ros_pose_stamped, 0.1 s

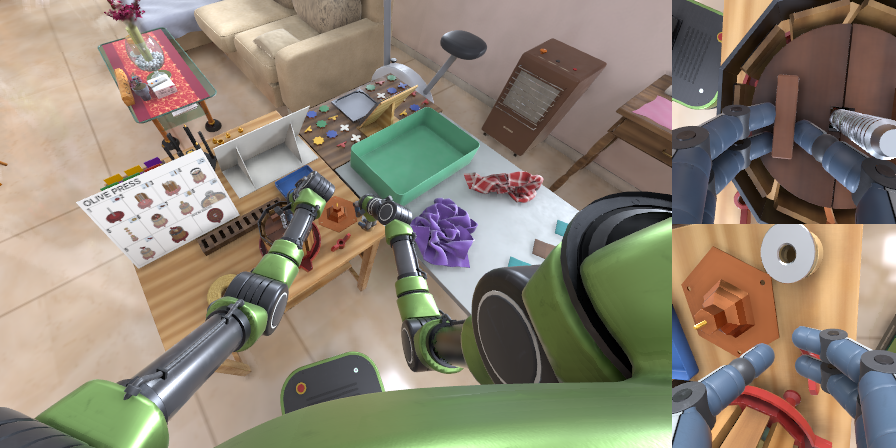R 589 -256 902, 29 10 -95, -90 -30 -31, 13, tips 0 -16 146, 12 14 147, -12 15 147. L 585 -14 944, -20 29 -93, 94 32 -10, 10, tips 0 14 145, 12 -13 146, -12 -12 146. Base. Camera 99 -21 1757, 49 -14 -86, -28 -96 0
right_pose: {position: {x: 0.5894, y: -0.2560, z: 0.9017}, orientation: {x: -0.800, y: 0.579, z: -0.091, w: 0.126}}
right_gripper: {position: 0.0133}
right_thumb: {thumb_x: 0.0000, thumb_y: -0.0157, thumb_z: 0.1457}
right_index: {index_x: 0.0115, index_y: 0.0145, index_z: 0.1465}
right_middle: {middle_x: -0.0115, middle_y: 0.0150, middle_z: 0.1467}
left_pose: {position: {x: 0.5848, y: -0.0135, z: 0.9437}, orientation: {x: -0.578, y: -0.796, z: -0.059, w: 0.171}}
left_gripper: {position: 0.0101}
left_thumb: {thumb_x: 0.0000, thumb_y: 0.0143, thumb_z: 0.1449}
left_index: {index_x: 0.0115, index_y: -0.0133, index_z: 0.1464}
left_middle: {middle_x: -0.0115, middle_y: -0.0124, middle_z: 0.1464}
base: {forward: 0.0000, left: 0.0000, turn_left: 0.000}

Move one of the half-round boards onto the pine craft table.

right_pose: {position: {x: 0.5897, y: -0.2562, z: 0.9015}, orientation: {x: -0.800, y: 0.580, z: -0.091, w: 0.126}}
right_gripper: {position: 0.0134}
right_thumb: {thumb_x: 0.0000, thumb_y: -0.0157, thumb_z: 0.1454}
right_index: {index_x: 0.0115, index_y: 0.0144, index_z: 0.1466}
right_middle: {middle_x: -0.0115, middle_y: 0.0149, middle_z: 0.1467}
left_pose: {position: {x: 0.5854, y: -0.0134, z: 0.9446}, orientation: {x: -0.578, y: -0.796, z: -0.059, w: 0.170}}
left_gripper: {position: 0.0000}
left_thumb: {thumb_x: 0.0000, thumb_y: -0.0050, thumb_z: 0.1352}
left_index: {index_x: 0.0115, index_y: 0.0032, index_z: 0.1397}
left_middle: {middle_x: -0.0115, middle_y: 0.0031, middle_z: 0.1398}
base: {forward: -0.0001, left: 0.0000, turn_left: 0.000}
